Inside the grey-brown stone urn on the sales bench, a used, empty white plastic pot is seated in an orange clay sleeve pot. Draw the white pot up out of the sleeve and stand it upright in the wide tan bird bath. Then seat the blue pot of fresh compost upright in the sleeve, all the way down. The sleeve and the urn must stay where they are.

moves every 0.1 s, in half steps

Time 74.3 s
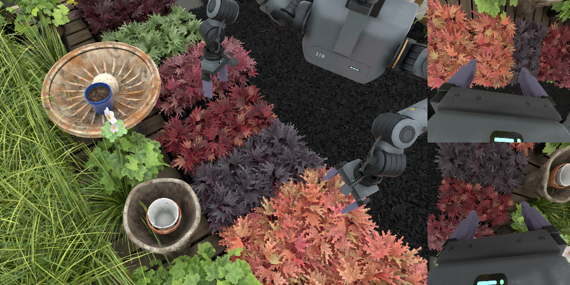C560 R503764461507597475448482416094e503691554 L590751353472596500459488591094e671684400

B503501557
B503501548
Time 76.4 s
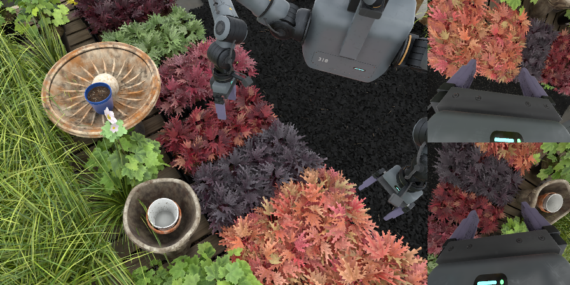C560 R513764438511597477464482409094e496691530 L617751347473596495444488582094e688684408

hold
hold
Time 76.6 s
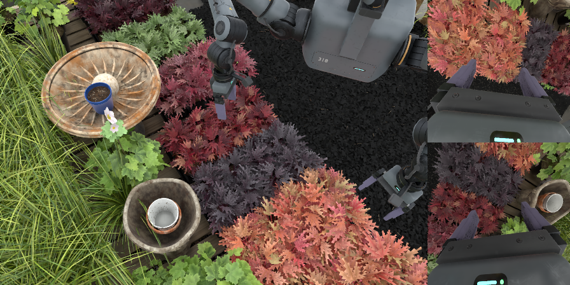C560 R513764438511597477464482409094e496691530 L617751347473596495444488582094e688684408

hold
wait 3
R497498497498500499500
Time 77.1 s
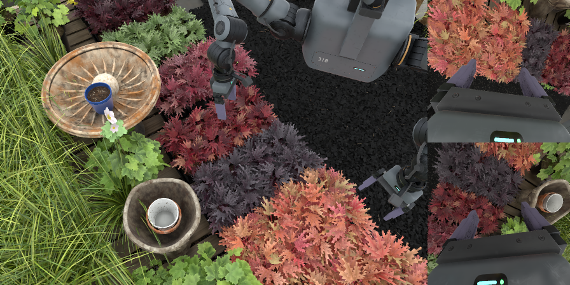C560 R513764438511597477464482409094e496691530 L617751347473596495444488582094e688684408

R491496490494502500500
R483494481487506500500
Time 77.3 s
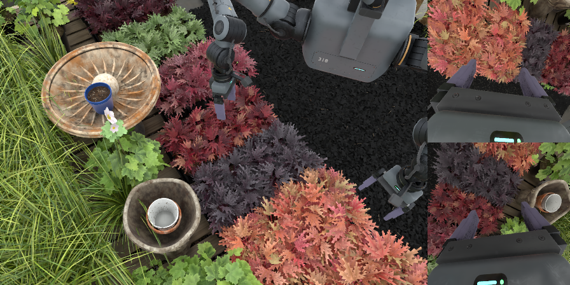C560 R512763437511596475463480409094e496692530 L617751347473596495444488582094e688684408

R474492471484508498500
R464488465478510496500
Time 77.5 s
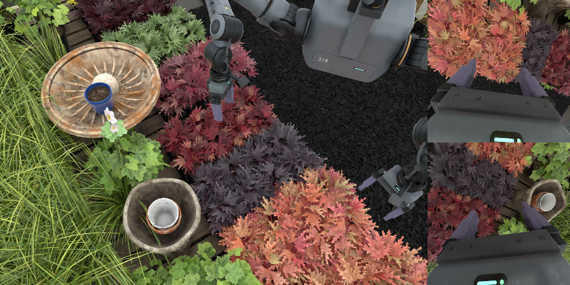C560 R509763435511594469460475412094e494695532 L617751347473596495444488582094e688684408

R454484458474512497500
R445482452469516497500
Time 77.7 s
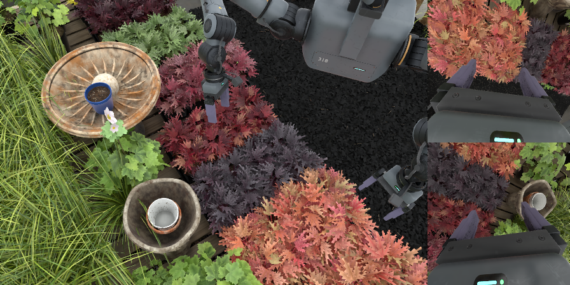C560 R504761430510591459456467416094e492699534 L617751347473596495444488582094e688684408

R436478449465520498500
R425478449463524497500
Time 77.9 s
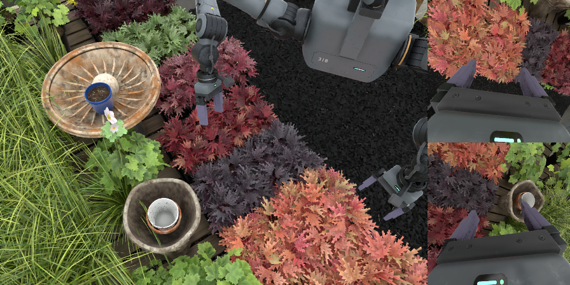C560 R497759424508584447450457425094e490706536 L617751347473596495444488582094e688684408

R417478448461526496500
R410482448460530494500
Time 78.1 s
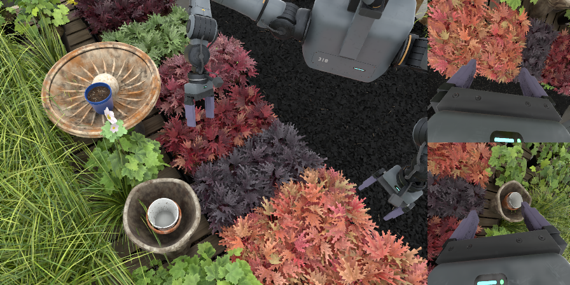C560 R488756419503575434442448437094e488714538 L617751347473596495444488582094e688684408

R403486452460534492500
R398492454460538492500
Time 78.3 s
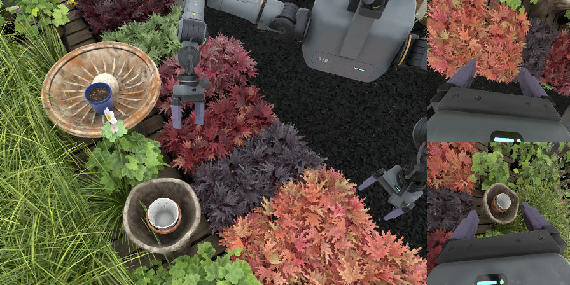C560 R478755413497565424433442453094e486724539 L617751347473596495444488582094e688684408

R394502457463540491500
R396514460466542488500e494598481
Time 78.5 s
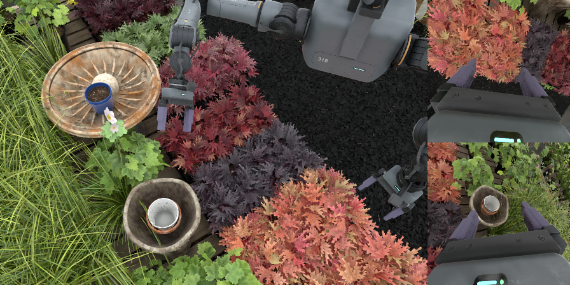C560 R466755409487554417426439472094e485734538 L617751347473596495444488582094e688684408

R401526462469544486500e499612468
R415538458473542486500e504610459
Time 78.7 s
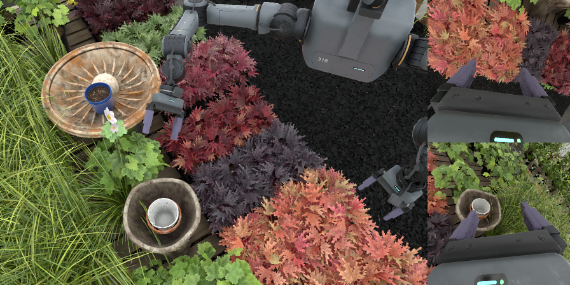C560 R455757405476545414419441492094e484747535 L617751347473596495444488582094e688684408

R423556459478542484500e510600448
R439566458483542481500e516594440
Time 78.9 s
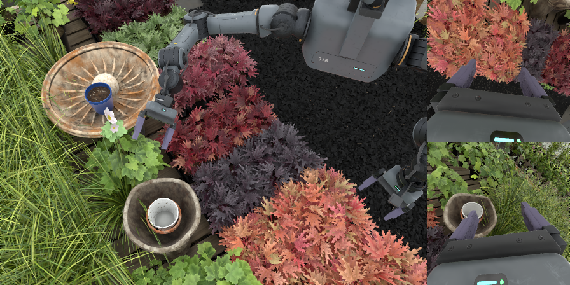C560 R446763400465540415416447510094e485757530 L617751347473596495444488582094e688684408

R457574454489542479500e520586433
R476578451491538478500e527580427
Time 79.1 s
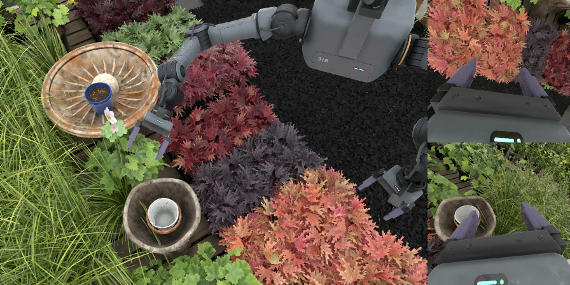C560 R441771395455539419415455525094e488767522 L617751347473596495444488582094e688684408

R494580447495534479500e532572424
R512580445499532478500e535562421
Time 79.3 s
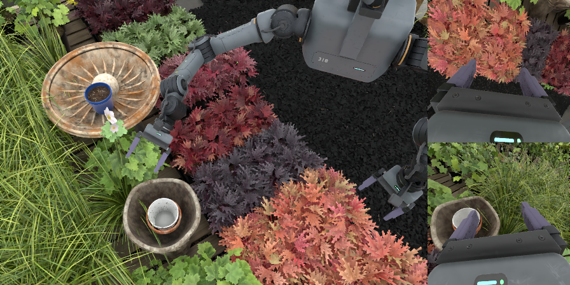C560 R440780389449542425415462537094e491775514 L617751347473596495444488582094e688684408

R530574443503528480500e536550419
R542568443507522481500e539542423
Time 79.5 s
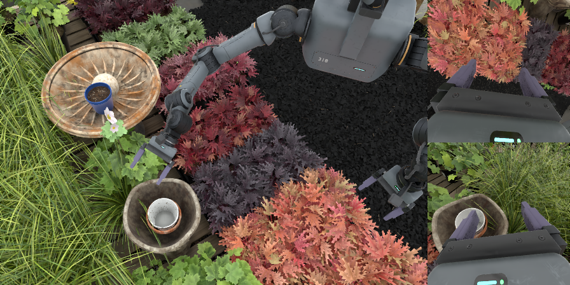C560 R443789383445547431417469546094e495781505 L617751347473596495444488582094e688684408

R550562446508520484500e540534425
R557552449508518484500e538524431
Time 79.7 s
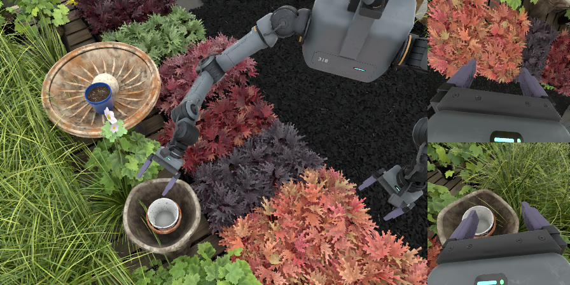C560 R447794378444551435418472550094e499785497 L617751347473596495444488582094e688684408

R560544452507514486500e539518435
R558534457509510488500e536514443
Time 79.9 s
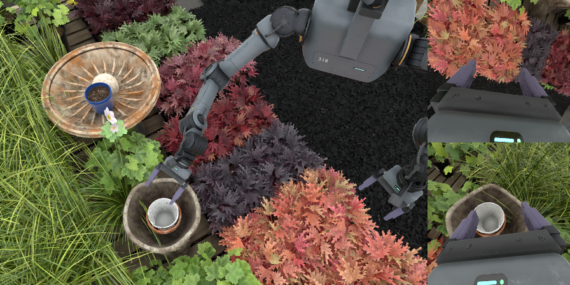C560 R455800371443558441420476555094e504787490 L617751347473596495444488582094e688684408

R555528465508508490500e531510452
R549520471507506492500e528506459
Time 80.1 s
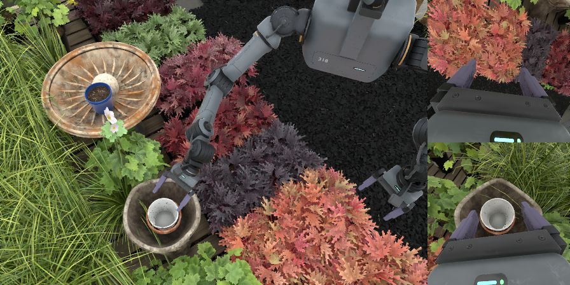C560 R461804367443562445421477556094e507788484 L617751347473596495444488582094e688684408

R541514477507506494500
R530510483504504495500
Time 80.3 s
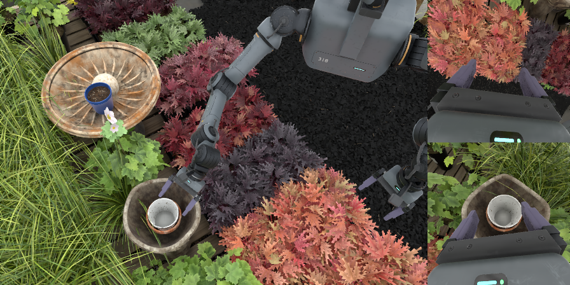C560 R465805365444564447421478557094e510788480 L617751347473596495444488582094e688684408

R518506492501502496500
R508502496
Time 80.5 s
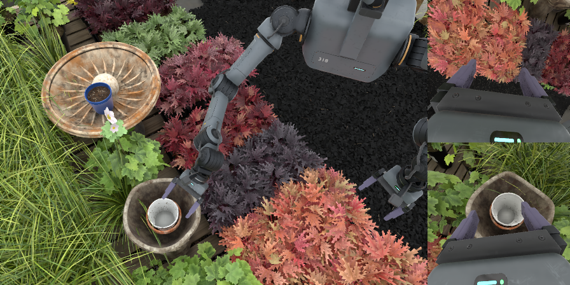C560 R468806364444566449422479558094e511788479 L617751347473596495444488582094e688684408

hold
R500500500
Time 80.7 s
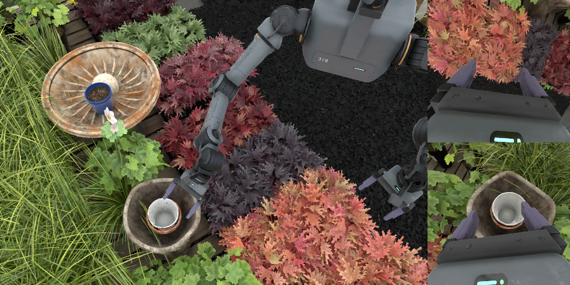C560 R469806363444566449422479558094e511788478 L617751347473596495444488582094e688684408

hold
hold
hold
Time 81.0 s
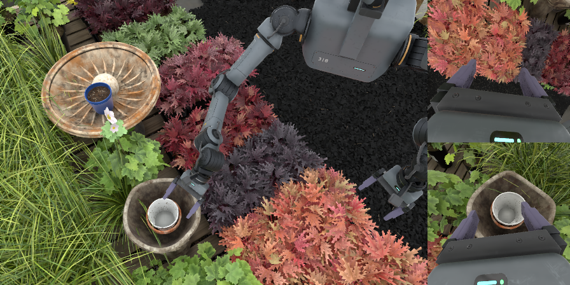C560 R469806364444566449422479558094e511788479 L617751347473596495444488582094e688684408

R493516489500500500460
R489534479500500500460
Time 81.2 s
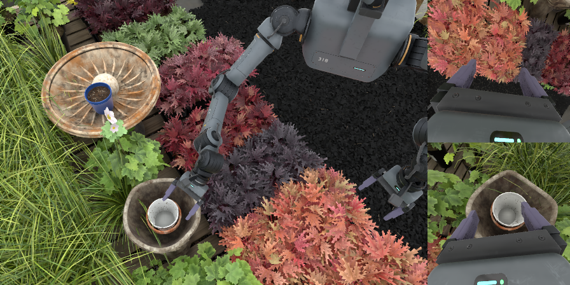C560 R468809362444566449422479558094e511788478 L617751347473596495444488582094e688684408

R487542472500500500460
R486544469
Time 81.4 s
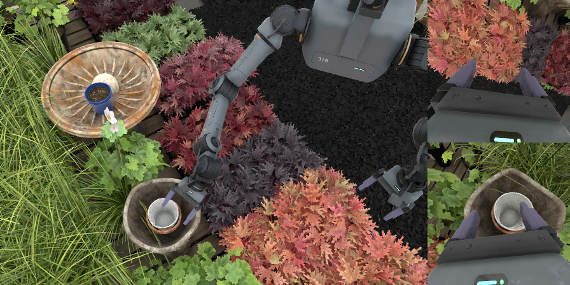C560 R466814359444566449422479558082e511786476 L617751347473596495444488582094e688684408

R487544476500498500460
R492540482500498500462
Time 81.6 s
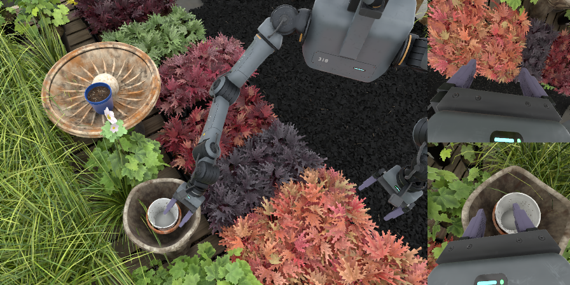C560 R465818356445566449421479558053e512785473 L617751347473596495444488582094e688684408

R495536490
R496528492
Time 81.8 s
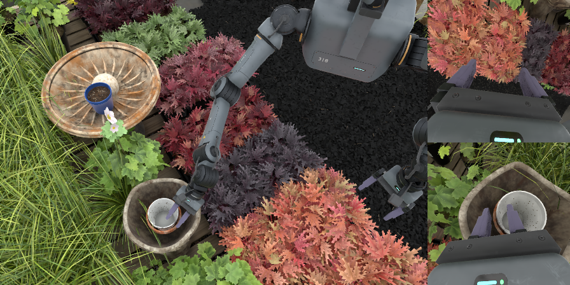C560 R464821355445566449421479558036e513784472 L617751347473596495444488582094e688684408

R497518497
hold
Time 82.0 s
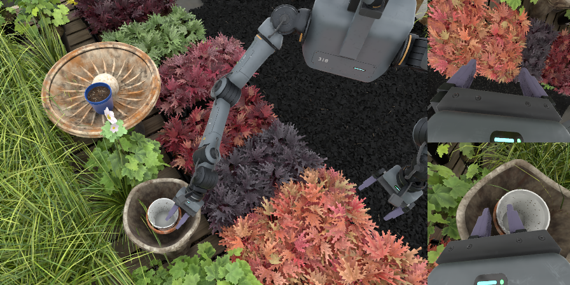C560 R464823355445566449421479558036e513784471 L617751347473596495444488582094e688684408

hold
hold
R500500500501500498496
